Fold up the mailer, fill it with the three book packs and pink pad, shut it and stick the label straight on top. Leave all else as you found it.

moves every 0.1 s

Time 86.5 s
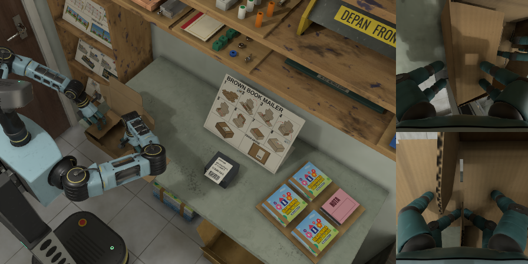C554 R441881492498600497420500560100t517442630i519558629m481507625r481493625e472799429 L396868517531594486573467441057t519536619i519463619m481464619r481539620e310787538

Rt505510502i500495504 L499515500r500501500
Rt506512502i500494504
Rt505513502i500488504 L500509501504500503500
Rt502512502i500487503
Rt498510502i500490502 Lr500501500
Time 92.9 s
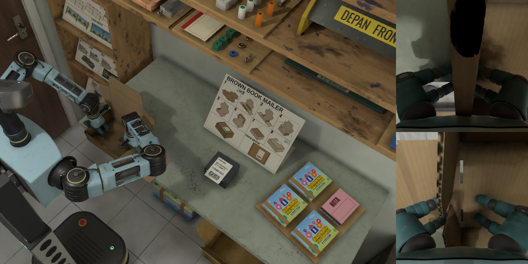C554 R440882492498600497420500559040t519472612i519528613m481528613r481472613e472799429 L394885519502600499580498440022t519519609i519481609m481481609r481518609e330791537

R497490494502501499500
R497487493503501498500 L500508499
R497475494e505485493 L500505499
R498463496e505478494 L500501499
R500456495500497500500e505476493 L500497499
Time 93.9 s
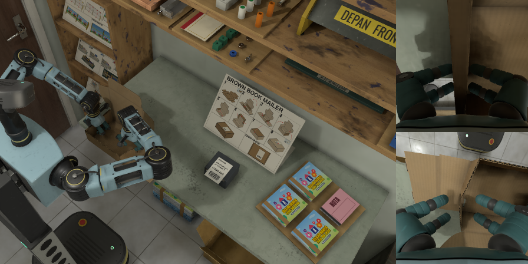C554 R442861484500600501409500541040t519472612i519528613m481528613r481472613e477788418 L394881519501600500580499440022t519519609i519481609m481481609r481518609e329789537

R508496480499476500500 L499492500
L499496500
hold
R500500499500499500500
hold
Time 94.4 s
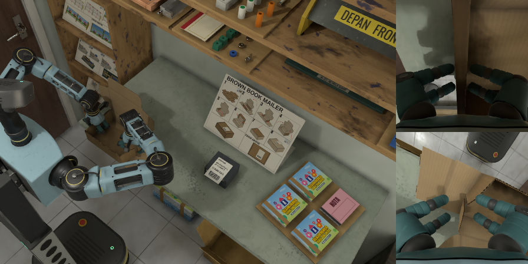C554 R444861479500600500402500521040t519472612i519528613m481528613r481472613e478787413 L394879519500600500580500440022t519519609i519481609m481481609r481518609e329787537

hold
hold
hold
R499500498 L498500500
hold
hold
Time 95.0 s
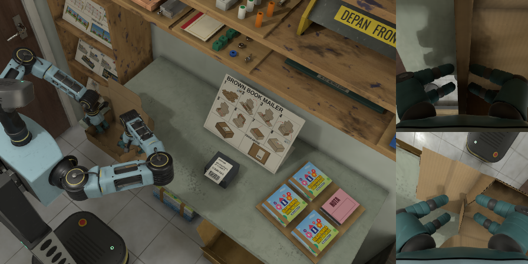C554 R444861479500600500402500521040t519472612i519528613m481528613r481472613e478788413 L394879519500600500580500440022t519519609i519481609m481481609r481518609e329787537

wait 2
Lt500501502i500499502m500499502r500502502
Lt500510512i500490512m500490512r500511512
Lt500525520i500473521m500473521r500527521
Lt500539518i500463519m500463519r500537519
Lt500533509i500468511m500468511r500532511
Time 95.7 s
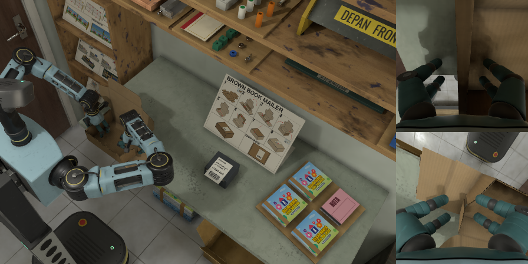C554 R444861479500600500402500521040t519472612i519528613m481528613r481472613e478788413 L394879519500600500580500440084t519552631i519452631m481452630r481548630e329787537

Lt500519502i500476503m500476503r500524503
Lt500509500i500487500m500487500
hold
hold
Re500505501
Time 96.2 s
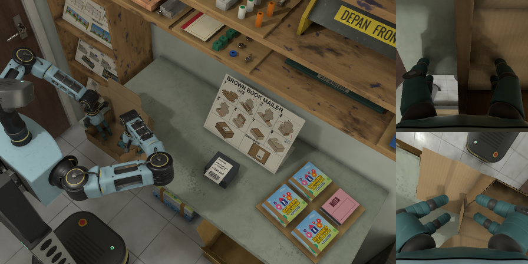C554 R444861479500600500402500521040t519472612i519528613m481528613r481472613e478788413 L394879519500600500580500440112t519566632i519434631m481434631r481566631e329787537

Re500518497
Re500530494
Re498538494
Re496539494
Re494539495
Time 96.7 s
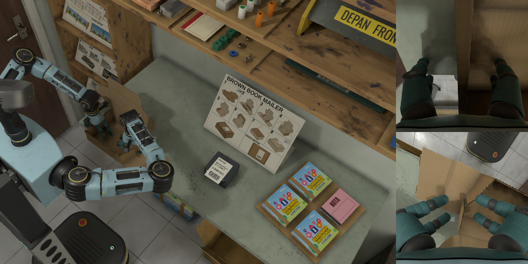C554 R444860479500600500402500521040t519472612i519528613m481528613r481472613e478798411 L394879519500600500580500440112t519566632i519434631m481434631r481566631e329787537

R504500496507503498500e496531482 L501503499
R511500492518507496500 L503509498
R518499489527510494500 L504511497
R522498486532512494500
R522498486534513496500
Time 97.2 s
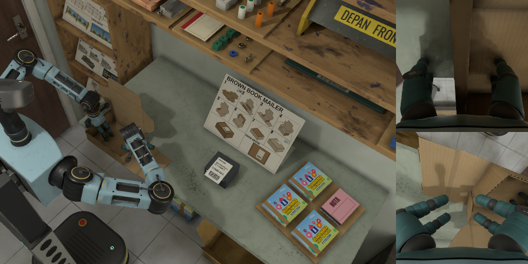C554 R450860477507595529405497532040t519472612i519528613m481528613r481472613e478805394 L395881519501600499580499440112t519567631i519433631m481433631r481566631e330789537

R522499486535514499500
R522500486535513501500 Lt500499499i500501500
R521501485535511502500 Lm500501500
R521502484535504502500 Li500502500
R520503483533497501500 L499504499
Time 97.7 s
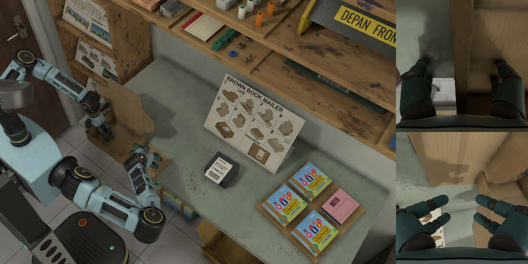C554 R461860473514570570411477540040t519472612i519528613m481528613r481472613e472797366 L395881519501600499580498440112t519566630i519433630m481433630r481566631e330789537

R515506482527487498500 Lt500499501i500503501m500502501
R510508483518480496500
R506510484510474493500 Lm500503501
R505512485502471491500
R503512486497468488500 Li500503501
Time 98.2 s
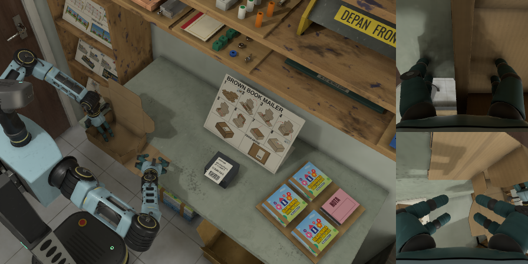C554 R464863467493553584402479506040t519472612i519528613m481528613r481472613e467790358 L395881519501600499580498440112t519567631i519433631m481433631r481567631e330789537

R500512488491468486500 Lt500498501m500503501
R498513489486470484500
R498514490482472482500 Lr500499500
R499513491480474480500
R497513492479476479500 Lt500498501i500502502r500499501
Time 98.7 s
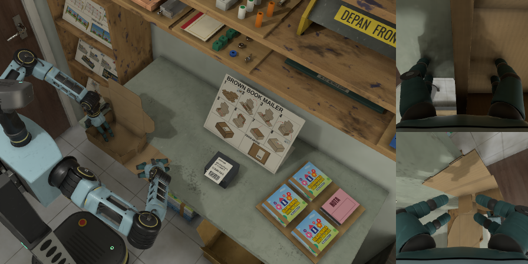C554 R463868463475572564406498466040t519472612i519528613m481528613r481472613e469791360 L395881519501600499580498440112t519567631i519434631m481434631r481566631e330789537

R495513492479478477500 Lm500503502
R493513493479479476500 Lr500498501
R492512494480480475500 Lt500498501i500503501
R490514494481481473500 Lm500503501
R488516494483482471500
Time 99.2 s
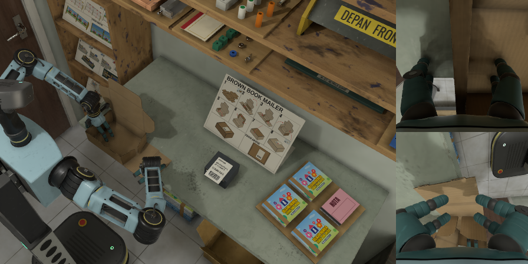C554 R460875458490593535423515438040t519472612i519528613m481528613r481472613e472798366 L395881519501600499580498440112t519566631i519434631m481434631r481566631e330789537

R485518494484483470500
R485517494485484471500
R488511496490488479500
hold
Li500503500
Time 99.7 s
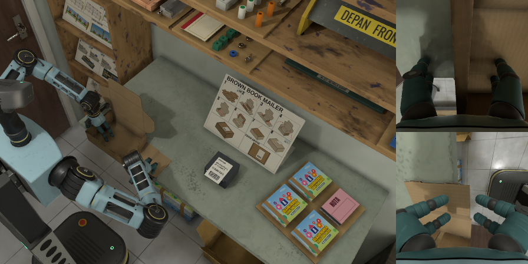C554 R457880456515597521441526423040t519472612i519528613m481528613r481472613e473808374 L395881519501600499580498440112t519566631i519434631m481434631r481566631e330789537

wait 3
Li500501501
Lt500497501
R499500501
hold
hold
Li500501501
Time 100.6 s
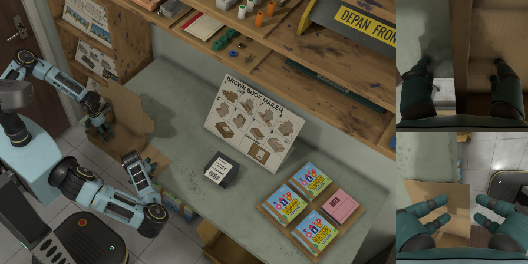C554 R456880456515597521442526423040t519472612i519528613m481528613r481472613e473809375 L395881519501600499580498440112t519566631i519435631m481434631r481566631e330789537

Li500501500m500503500
Lr500499501
Li500501500
R501507499503500497500 Li500500501
R502521499509500492500 Li500500501
R505526502512500490500 Lt500498500m500501501
R510520510511500491500 Li500500499
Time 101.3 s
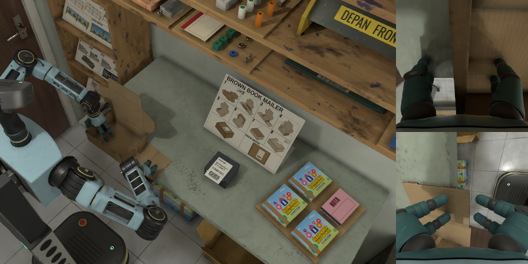C554 R458886457523593529444537426040t519472612i519528613m481528613r481472613e472810374 L395881519501600499580498440112t519565631i519434632m481435631r481566632e330789537

R512504516508498494500 Lr500499500
R511488517505495497500 Lt500499501m500500501
R507477515504488498500
R502474512503480499500
R499476510503473499500
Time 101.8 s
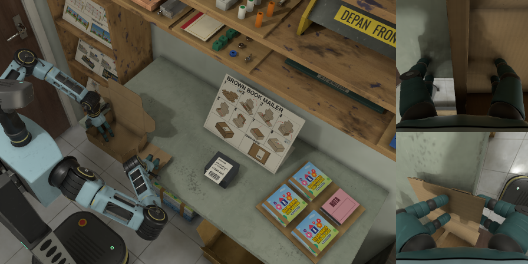C554 R461881463521590539458545421040t519472612i519528613m481530614r481472613e472809373 L395881519501600499580498440112t519566631i519434631m481434632r481567631e330789537

R496480509503468499500 Li500500501
R495482508503466499500m500498498
R495483508503465500500
R494483508503464500500m500497498
R494484509503464501500m500498498 Li500501500m500500499r500497501
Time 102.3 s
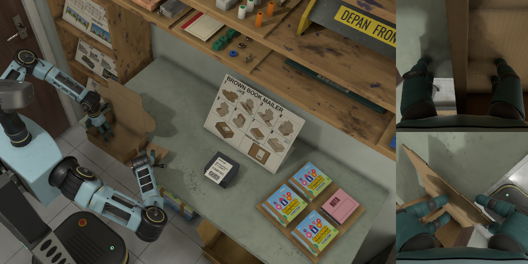C554 R459874467500588548500548412040t519472612i519528613m481528613r481472613e473802369 L395881519501600499580499440112t519566631i519434631m481434632r481567631e330789537

R493484509503464501500
R493484510502464501500
R492483510501464500500
R490483510501464500500e507500516
R489482509501464501500e507503519 Lr500497502
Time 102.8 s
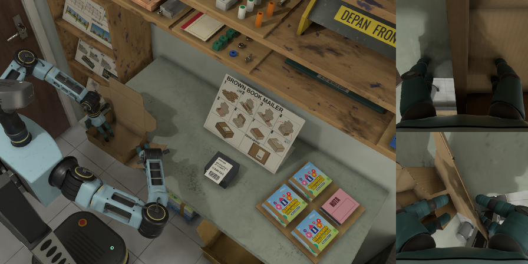C554 R456868471476587543543550425040t519472612i519528613m481528612r481472613e474801372 L395881519502600499580498440112t519566631i519434631m481434631r481567631e330789537

R489482509500464501500 Lm500500501
R491485508500470501500 Lr500496502
R493490505500481500500
Lt499497501
Li500501501
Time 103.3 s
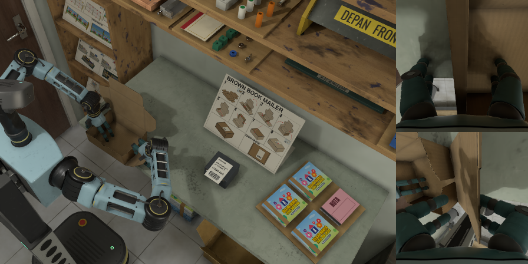C554 R453863473463587534564550442040t519472612i519528613m481528612r481472613e476803379 L396881519501600499580498440112t518566631i519434631m481434631r481567631e330789537

Lr500496501
R499500500 Lm500501500
R498498502499499499500t500493505i500508506m500508506r500492506 Lt500498501r500496501
R491491510496496496500t500491507m500510508 Li500502500
R483482518492493491500t500493505m500511508r500493505
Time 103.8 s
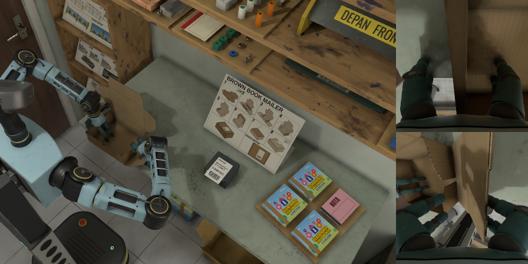C554 R452862474464588531567547443054t519465618i519535618m481536618r481465617e476803380 L396881519501600499580498440112t519566631i519434631m481434631r481566631e330789537

R475477526489493487500 Lr500496502
R470477529487495484500i500501501m500503502
R466481530488497481500m500499500
R464486530489499479500m500497498 Li500502501r500495502
R463492529491500478500
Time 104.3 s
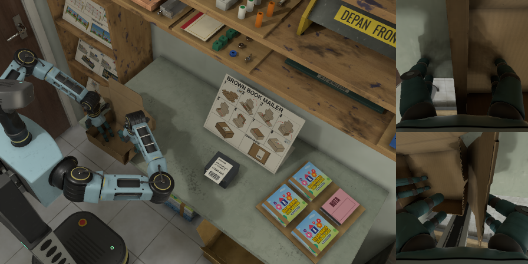C554 R439855485485598513578520441058t519463619i519538619m481539620r481463619e478806404 L395881519502600499580498440112t519566631i519434631m481434631r481567631e330789537

R464496528493501478500m500497498
R470497522495501482500i500498500
R479496515496501488500i500499500m500498499
R496488502m500498499 Lr500494502
R512482489
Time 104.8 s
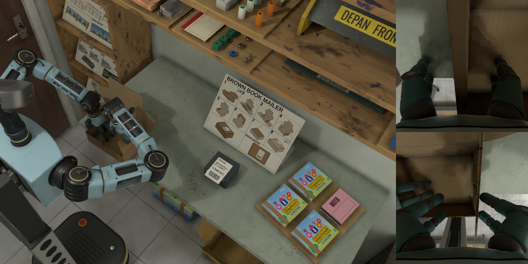C554 R432852491505600507580500440057t519463619i519537619m481537619r481463619e472805425 L395881519502600499580498440112t519566631i519434631m481434631r481567631e330789537

R527482478501500501500 Li500501501
R537487470503499503500m500498500
R543492466504499505500
R545496464505499507500m500499500
R547503463508499511500 Li500501500
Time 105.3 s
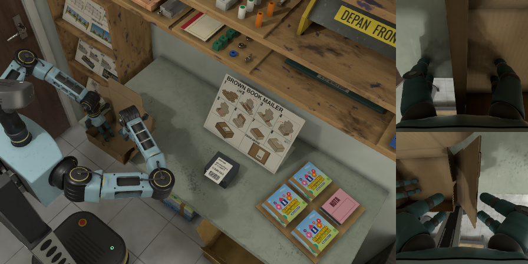C554 R448848479498599512580509441057t519463619i519537619m481536619r481463619e478801406 L395881519501600499580498440112t519566631i519434631m481434631r481566631e330789537

R548509462511499514500m500501500
R549514462513498517500
R548517462514498518500
R545523465515498519500
R540527469515499518500
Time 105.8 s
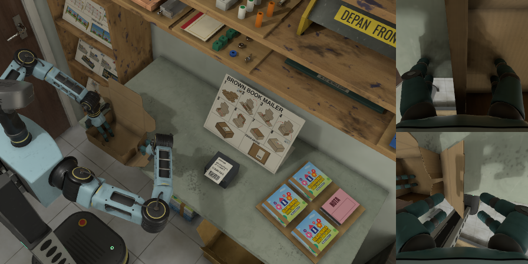C554 R467855464472591529575540448057t519463619i519537619m481536619r481463619e476797374 L395881519502600499580498440112t519566631i519434631m481434631r481566631e330789537

R528521479511499513500
hold
R505504497
hold
hold
hold
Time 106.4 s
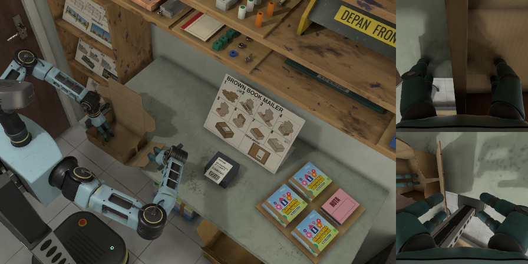C554 R472859461464586536572550452057t519463619i519537619m481536619r481463619e473796368 L395881519502600499580498440112t519566631i519434631m481434631r481566631e330789537

R504512501501499501500
R507523504502497502500
R502530507503497503500 Lt500499500
R492528512503498503500
R478519518503500503500
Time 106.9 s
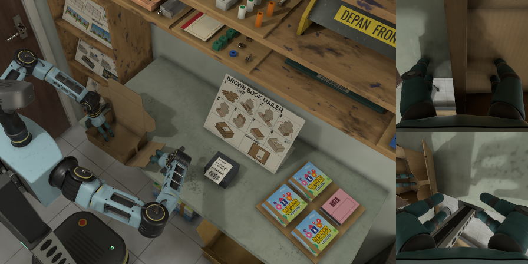C554 R473867463460584537571554455057t519463619i519537619m481536619r481463619e474800372 L396881519502600499580498440112t519566631i519434631m481434631r481566631e330789537

R468509523502500502500e504508514
R463500526
R461494528500500498500
R461489528497501495500 Li500502501
R461485527495501493500
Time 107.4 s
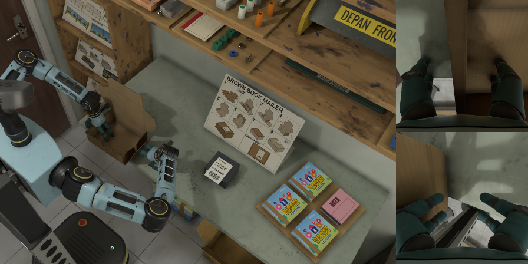C554 R459868473460584537571554455057t519463619i519537619m481536619r481463619e476803379 L395881519501600499580498440112t519566631i519434631m481434631r481566631e330789537

R462481527494501491500
R462481527494501490500
R462487528495501493500
R462496527 Lr500495502
R465509525498500498500
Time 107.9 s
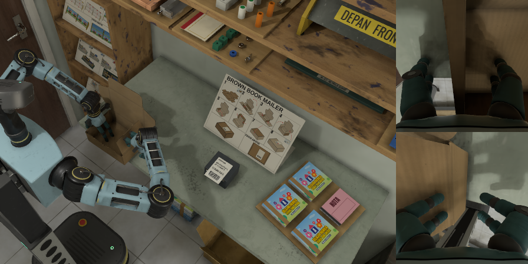C554 R444863484470590531576542450055t519465618i519537619m481536619r481467618e478806392 L395881519501600499580498440112t519565631i519434631m481434631r481565631e330789537

R469518522
R481511513500500500500r500493503 Lt500501500r500497501
R493498504502500501500r500493502 Li500501500
R501491499r500494502 Lr500497501
R502494498 Lt499501500
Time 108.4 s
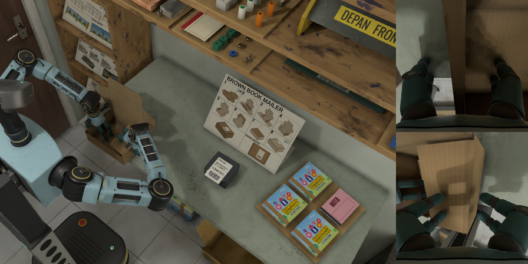C554 R437865489469590531576543451057t519464619i519537619m481536619r481463619e477809399 L395881519501600499580498440112t519565631i519435631m481435631r481565631e330789537

R498505501498501497500 Lm500499500
R496514502494501492500 Lr500497501
R496521502490502487500r500499500e498502528 Lt500501500r500498501
R498522500488502483500
R500516499491501486500
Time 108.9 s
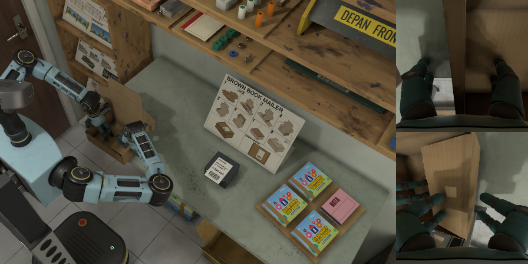C554 R437870489480595524579530446057t519463619i519537619m481536619r481462620e477810405 L395881519502600499580498440112t518566632i519435631m481434631r481566631e330789537

Rr500500499 Li500499500
Lm500499499
hold
Rr500500501 Lt500501499
Rr500501500
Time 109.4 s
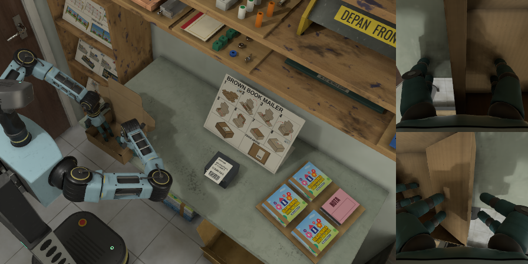C554 R437872488487597520581522445057t519463619i519537619m481536619r481462619e476810409 L395881519502600499580498440112t518566631i519434631m481434631r481566631e330789537

R501507499496501495500t500512491i500488490m500488491 Lr500498501
R502518497489502487500r500501500
R502527497485502485500t500510492i500490491m500490492
R503531498484501490500t500498502i500492496m500492496
R503526498487501497500t500501500i500499500m500499500r500502499
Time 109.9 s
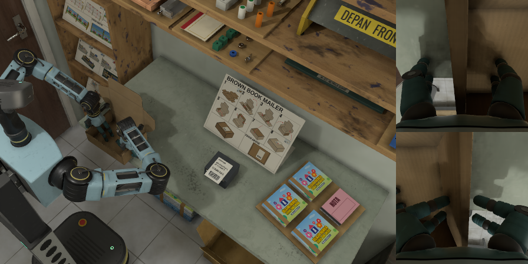C554 R438879488500600507581504442033t519474610i519524609m481524610r481463619e473812417 L395881519501600499580498440112t518567631i519434631m481434631r481567631e330789537

R503517498t500504498i500498499m500498499r500508498
Lt500499500
Rt500505497i500497498m500497498r500509496
Ri500497498m500497498r500507496 Lt500498501
Rt500505498i500495497m500495497r500508494 Lm500500501r500495502
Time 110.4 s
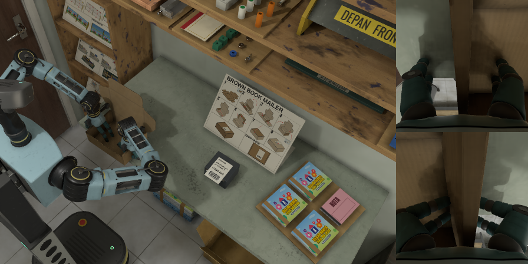C554 R438883487500600500581500442027t519477608i519521608m481521608r481473615e472813420 L395881519501600499580498440112t518568630i519434631m481433630r481568630e330789537

Rt500505499r500507495 Lt500497502
Rt500505499i500496498m500496498r500506496 Lm500501501r500494502
Rt500506498i500496498m500496498r500506496 Lt500496502r500493503
Rt500506498i500495498m500495498
Rt500508497i500492497m500492497r500506496 Lt500496502i500501500
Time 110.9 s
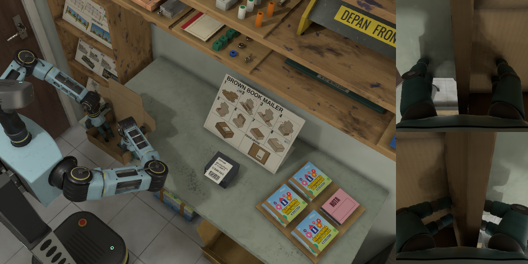C554 R438883487500600500581500442022t519480607i519518606m481518607r481478611e472813420 L395881519501600499580498440112t518568631i519433631m481433631r481568631e330789537

Rt500508497m500492496 Lt500495502r500492503
Rt500508497i500492496m500492496r500506497 Lm500502501
Rt500509496i500491495m500492495
Lr500492502
Ri500491494m500491494r500506497 Lt500495501m500503500
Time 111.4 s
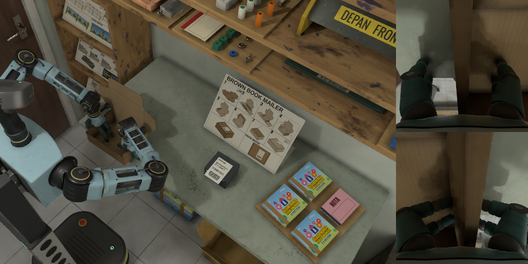C554 R439883487500600500581500442018t519482607i519516607m481516607r481480610e472813420 L395881519502600499580498440112t518567631i519433631m481433631r481567631e330789537

Lr500492502
Rt500508495i500491493m500491493r500505498 Li500502501
Lt501495502m500503501
Lm500503501r500493503
Rt500507495i500491493m500491494r500504499 Li500502501
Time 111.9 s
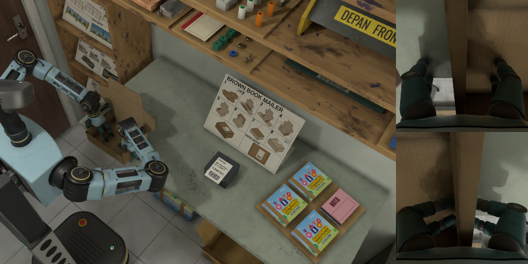C554 R439883487500600500581500442012t519485607i519513605m481513605r481483609e472813420 L395881519502600499580498440112t519565631i519433631m481434631r481565631e330789537

Lt500496502
Rt500508494i500491492m500491493r500504499 Li500503501
Lt500497501m500502501
Ri500491492m500491492r500504499 Lr500495502
Rt500512493i500486491m500487491r500506497 Lt500498501
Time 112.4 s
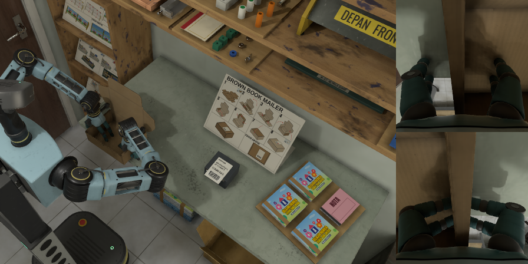C554 R439883487500600500581500442008t519487606i519511604m481511604r481486609e472813419 L395881519502600499580498440112t519565632i519434631m481435631r481564632e330789537

Rt500512492m500487490r500506496 Lr500496502
Rt500512492i500487491m500487491r500506497 Lm500501501r500497501
R498498501r500505498 Lt499499500
Ri500487490 Lt499500500i500501501m500501501r500498501
hold
Ri500487489r500504498 Lt500501500r500499501
Li500501500r500499500
R498501501 Lt500501499m500500501
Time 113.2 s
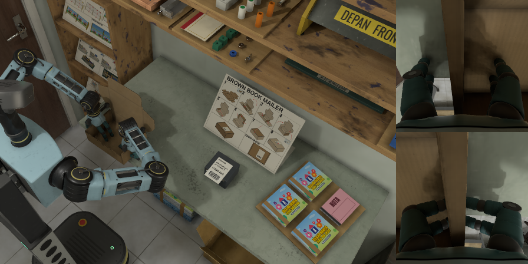C554 R439883487500600500582501442003t519489606i519508605m481508605r481488609e472813419 L395881519502600499580498440112t519565632i519435632m481435632r481564632e330789537

R498505501 Lm500499500r500499500
R498508501 Lt500501499r500501500
R498510501 Lt500502499m500500499
R498511501t500512490i500487489m500488490r500503499 Li500499500
Rt500510494i500488493m500489493r500510488
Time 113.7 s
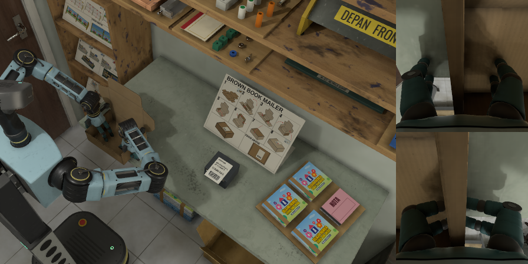C554 R439884487500600501582501442002t519489605i519508603m481507603r481488608e472813419 L395881519501600499580498440112t519566631i519434631m481435631r481565632e330789537

Lr500501499
Lt500501500m500499500
Lr500502499
hold
Rt500506497i500493496m500493496r500506495
Rt500501499i500499499m500499499r500501499 Lr500502500
Rt500498500i500502500m500502500r500498500
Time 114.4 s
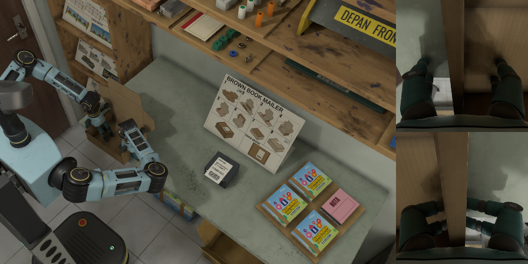C554 R439885487500600502581501442004t519488606i519509603m481509602r481488606e472814419 L395881519501600499580499440112t519567631i519434631m481434631r481565631e330789537

Rt500496500i500503501m500503501r500496500 Lt500500501r500502500
Rt500496500i500503501m500503501r500496500 Lm500500499
Lr500502499
Rt500500499i500502500m500502500r500499500
R499506500m500501500 Lr500502499
Li500500499m500499500
R499507500t500499500i500503502m500503502r500499501
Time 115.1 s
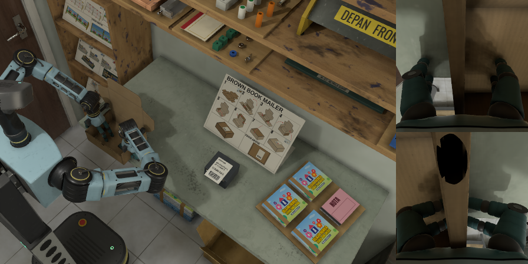C554 R439885487499600502581502442013t519484607i519513604m481513603r481484606e472814419 L395881519502600499580498440112t519567632i519434631m481434631r481566631e330789537

R499508500t500498501i500504504m500505504r500498502 Lt499499499
Rt500498502i500505504m500505504
Rt500498502m500504504r500498502
Ri500502502 Lt500499500
Ri500501502 Li500500501
Ri500501501 Lt500498501
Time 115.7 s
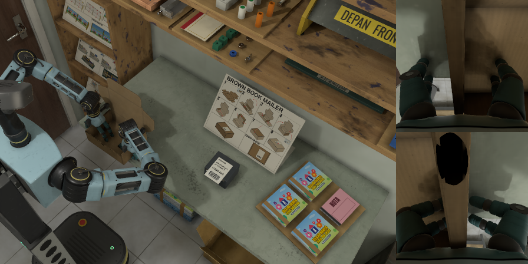C554 R439885487499600502581502442021t519481609i519518609m481518609r481481609e472814419 L395881519501600499580498440112t519567630i519434631m481433631r481566631e330789537

R499502500 Lm500501501
R499488500
R499478500
R499479500
Lt500498501
